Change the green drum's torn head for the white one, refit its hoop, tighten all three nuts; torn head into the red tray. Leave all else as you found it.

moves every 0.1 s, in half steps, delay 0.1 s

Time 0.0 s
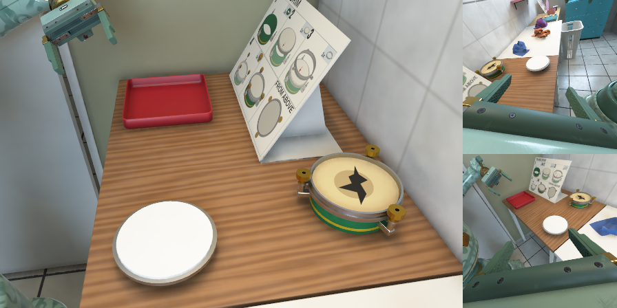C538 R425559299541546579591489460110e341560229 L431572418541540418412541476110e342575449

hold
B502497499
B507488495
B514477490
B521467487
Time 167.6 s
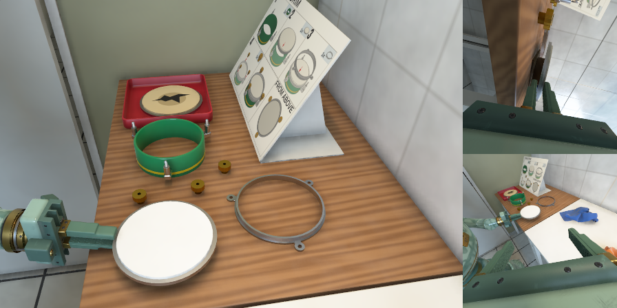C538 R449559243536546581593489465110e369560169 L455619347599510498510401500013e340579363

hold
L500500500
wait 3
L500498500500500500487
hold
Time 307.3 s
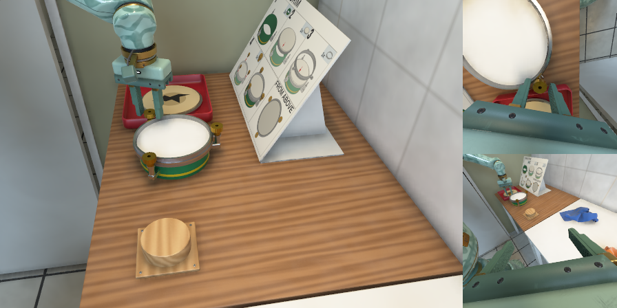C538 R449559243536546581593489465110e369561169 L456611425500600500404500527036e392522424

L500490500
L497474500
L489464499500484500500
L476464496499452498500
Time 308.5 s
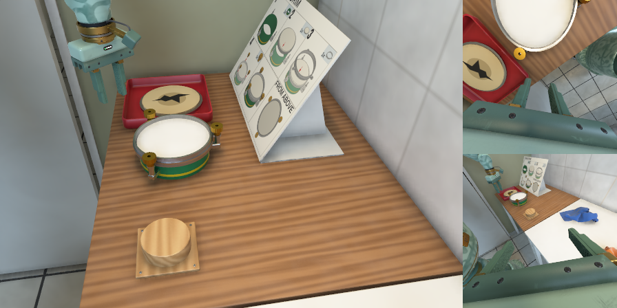C538 R449559243536546581593489465110e369561169 L436597421500600500446500416036e374505427

L548502486497406500500
L558504489500406500500
L556502490500408500500
L555502491499408498500
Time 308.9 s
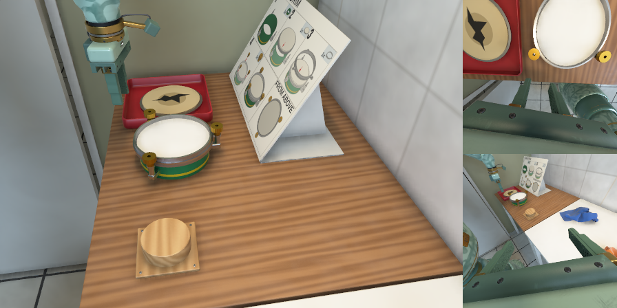C538 R449559243536546581593489465110e369561169 L446597419500600500514500401036e382513427

L555504491500408497500
L556504490502408499500
L556504490500408500500e548528486
L555504491499410498500
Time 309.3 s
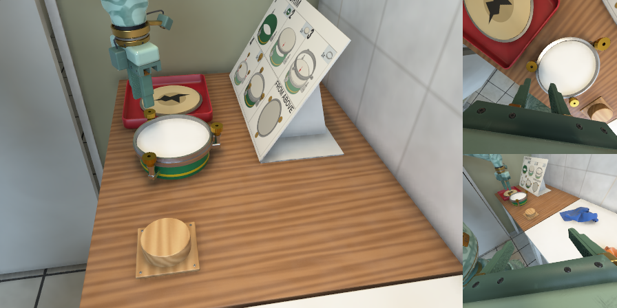C538 R449559243536546581593489465110e369561169 L459598416500600500575500434036e392520424

L555502491500410497500
L555504491502408499500
L556504490500406500500
L556504490500406500500
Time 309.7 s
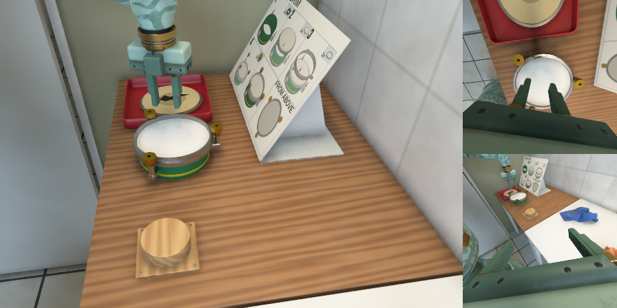C538 R449559243536546581593489465110e369561169 L471599415500600500600500498036e403526420

L556502490500408497500
L555502491500408497500
L553504493502408499500
L555504491502410499500
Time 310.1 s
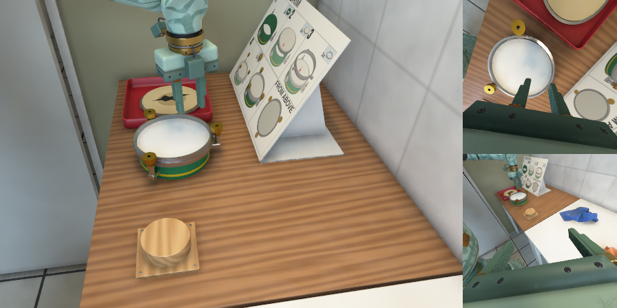C538 R449559243536546581593489465110e369561169 L483600413500600500577500564036e414531412

L549502491500418497500
L538502492500436497500
L525500495502458499500
L510500500500482500500
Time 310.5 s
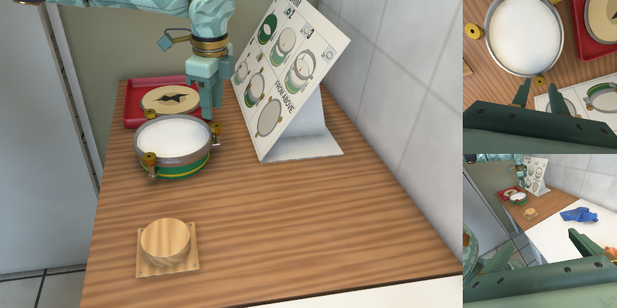C538 R449559243536546581593489465110e369561169 L493601411500600500531500595036e422534405

L503498500500496500500
hold
hold
hold
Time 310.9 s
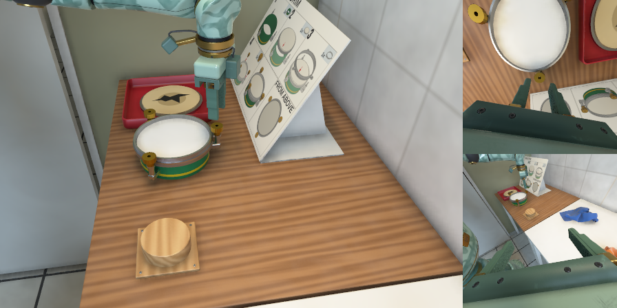C538 R449559243536546581593489465110e369561169 L494600411500600500527500596036e423534404

L497516500
L497530500500502500500
L499536498
L498536501
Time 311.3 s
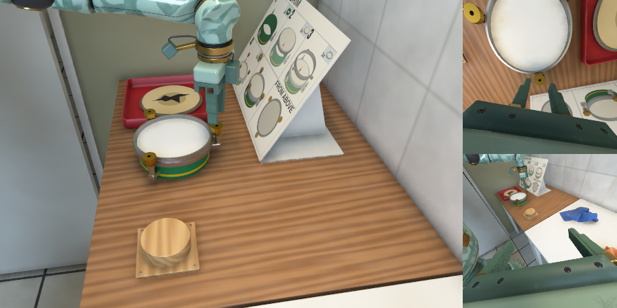C538 R449559243536546581593489465110e369561169 L494605411500600500528500596036e423536403

L498528501
L500516500
hold
hold
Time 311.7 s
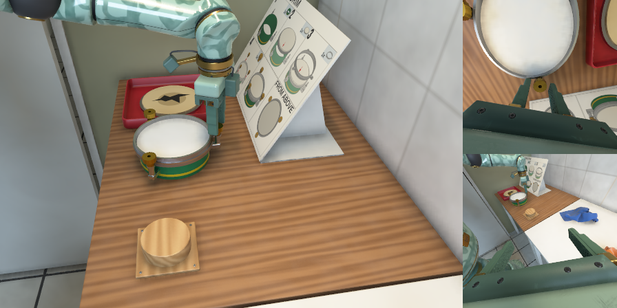C538 R449559243536546581593489465110e369561169 L494610411500600500528500596036e424538401

L499500498
hold
L498500501500502500479
hold
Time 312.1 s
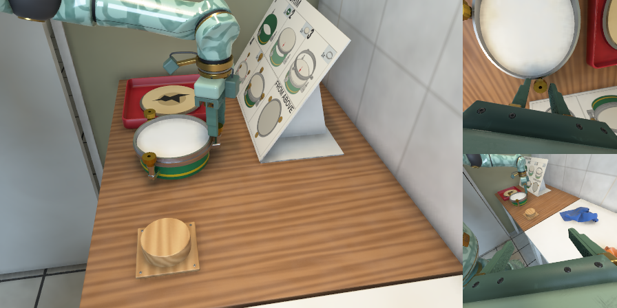C538 R449559243536546581593489465110e369561169 L493611410500600500528500596035e424538401

L500498500
hold
L500498500500506500500
L500498500500544500500
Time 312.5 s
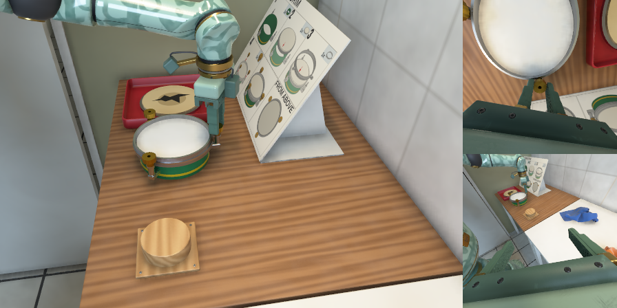C538 R449559243536546581593489465110e369561169 L493611411500600500530500595024e424538401

L500498500500586500500
L500498500501604502500
L500498500501608502500
L500498500501608502500
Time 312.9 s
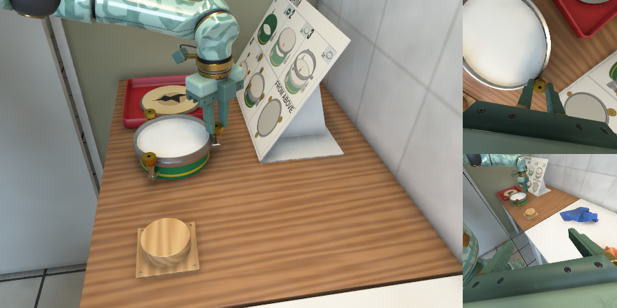C538 R449559243536546581593489465110e369561169 L494611411500600500586500550024e424536402

L500498500501606502500
L500498500501606502500
L498498501501608502500
L498498501501610502500
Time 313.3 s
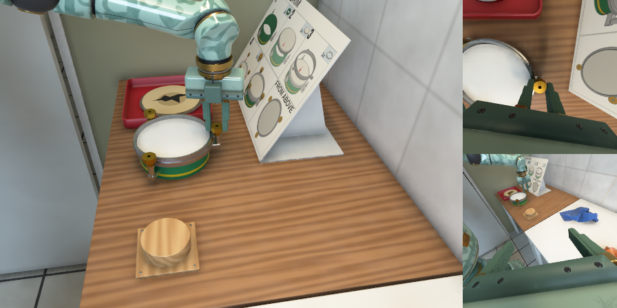C538 R449559243536546581593489465110e369561169 L494611411501600500596499472024e424535402

L498498501501610502500
L498498501503608503500
L498498501503608503500
L499498498501608502500
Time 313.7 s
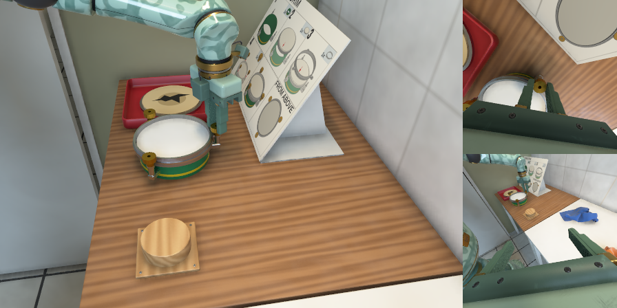C538 R449559243536546581593489465110e369561169 L494611411500600500544499410024e425533402

L500498500501608502500
L498498501503608500500
L498498501503608500500
L500498500501608502500
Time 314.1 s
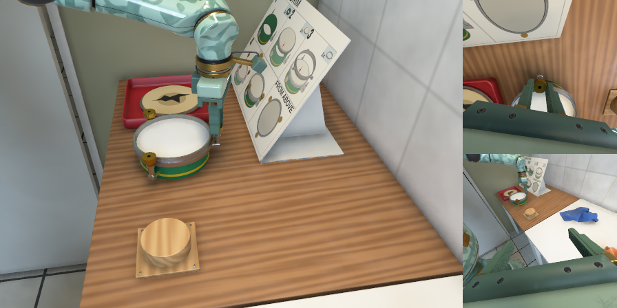C538 R449559243536546581593489465110e369561169 L493611411500600499465500406024e425532403

L500498500503608503500
L500498500503608500500
L500498500503606500500
L498498501501590502500
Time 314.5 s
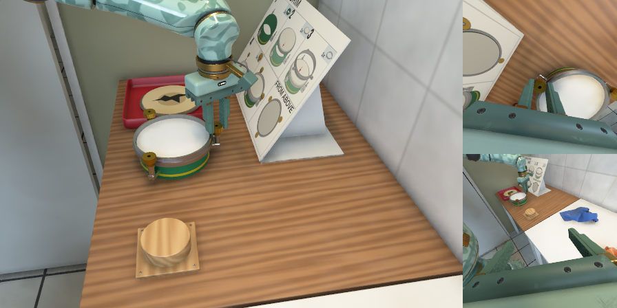C538 R449559243536546581593489465110e369561169 L493611411500600500408500462024e426531403

L500498500500572500500
L498498501500564500500
L500498500501564502500
L500498500501564502500
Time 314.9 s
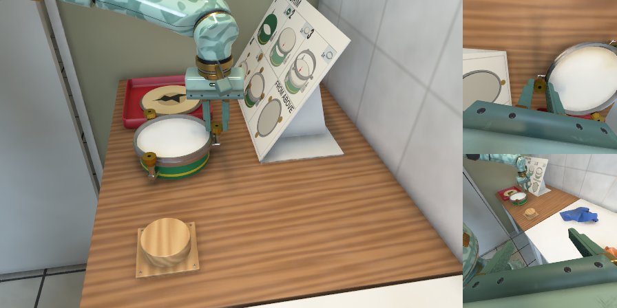C538 R449559243536546581593489465110e369561169 L494611410500600500402500519024e426530403

L498498501501558502500
L498498501500536500500
L498498501500514500500
hold
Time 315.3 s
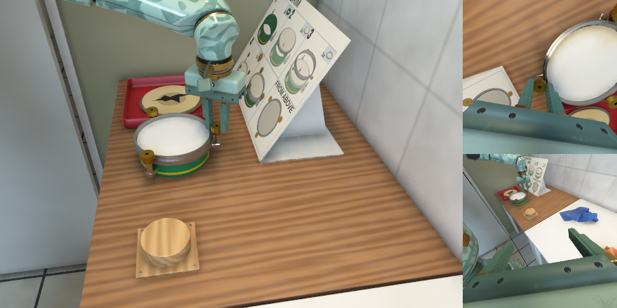C538 R449559243536546581593489465110e369561169 L493611411500600500408500540024e426530403

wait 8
L500496500
hold
hold
L500496500500512500500
L500496500500522500500
L497498500500516500500
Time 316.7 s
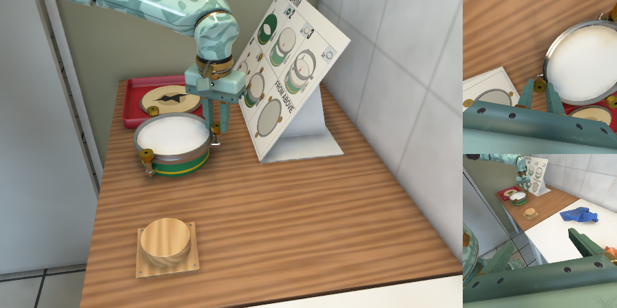C538 R449559243536546581593489465110e369561169 L494611411500600500411500545024e426529403

L497498500
hold
hold
L498498501501500502512
hold
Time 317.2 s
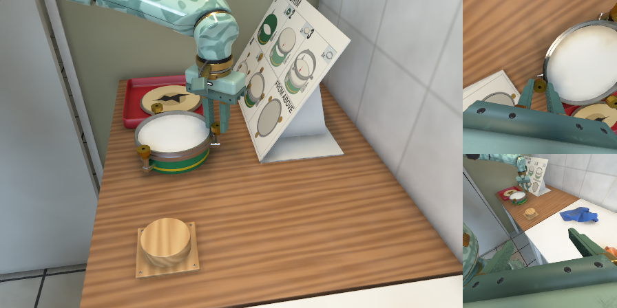C538 R449559243536546581593489465110e369561169 L494611411500600500413500549027e426529403

hold
hold
L499492498
L499476498
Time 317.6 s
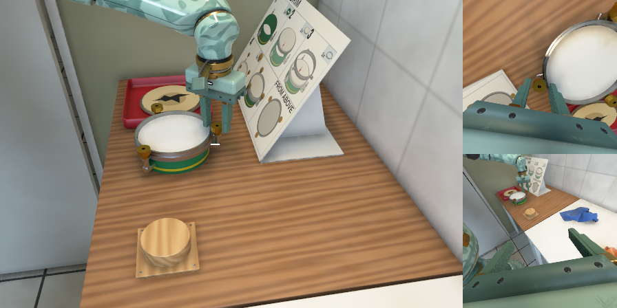C538 R449559243536546581593489465110e369561169 L493610411500600500413500549036e426529403

L493464498500482497500
L483460495502452493500
L471460496503426487500
L462464492501414486500
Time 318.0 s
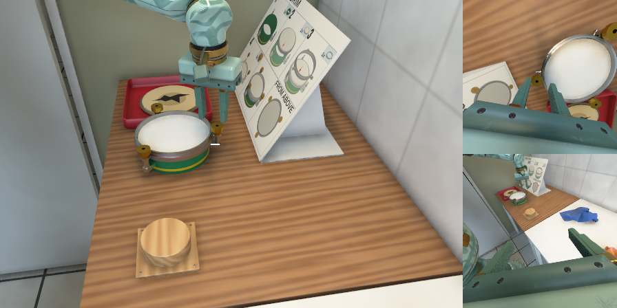C538 R449559243536546581593489465110e369561169 L490602410504600503402504518036e419524411

L458466490499408483500
L458468490498406481500
L457468491495404478500
L458468493492408478500
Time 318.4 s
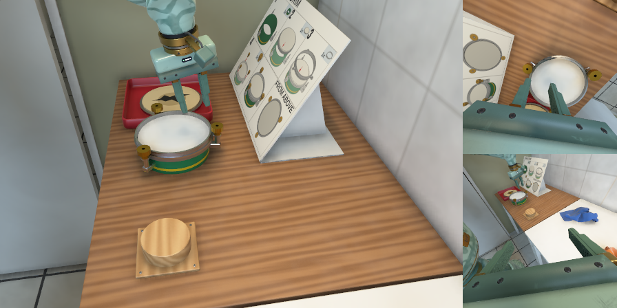C538 R449559243536546581593489465110e369561169 L481594408514599509415517450036e405520420

L458468493491410476500
L457468491488408476500
L457468491484408474500
L457468491483410473500
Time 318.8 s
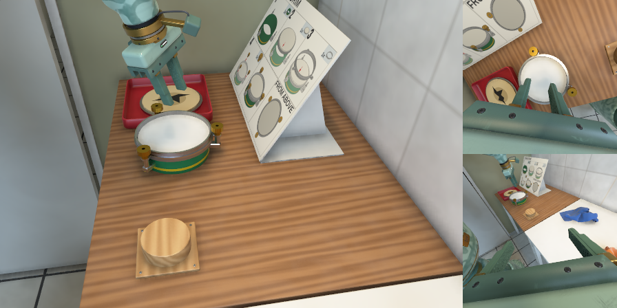C538 R449559243536546581593489465110e369561169 L471587407524596515470522407036e393517424

L457466491482410471500
L457466491480410470500
L462472492480422472500
L471476493481438477500
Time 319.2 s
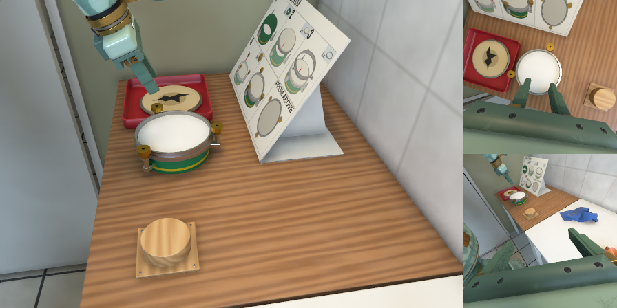C538 R449559243536546581593489465110e369561169 L462580405534592521536508407036e382512427

L481484495487458485500
L492494499495482494500
hold
hold
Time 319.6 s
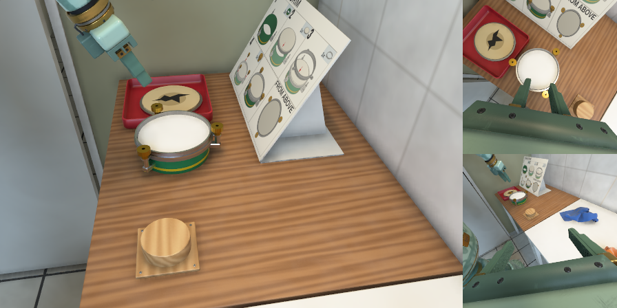C538 R449559243536546581593489465110e369561169 L460578405536590523554500416036e379510427

L499500498
hold
hold
hold
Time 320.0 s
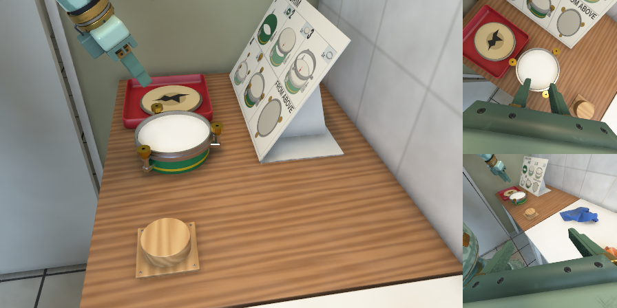C538 R449559243536546581593489465110e369561169 L460578404536591523553500415036e379510427

hold
hold
hold
hold
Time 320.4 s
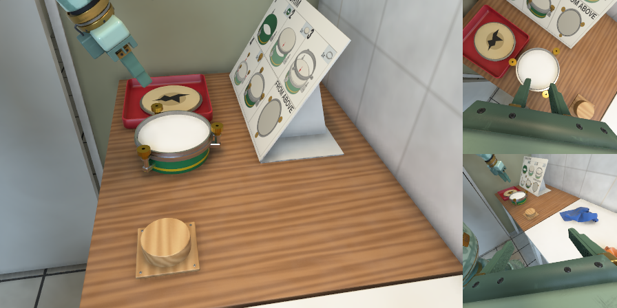C538 R449559243536546581593489465110e369561169 L460578404536591523553500415036e379510427

done
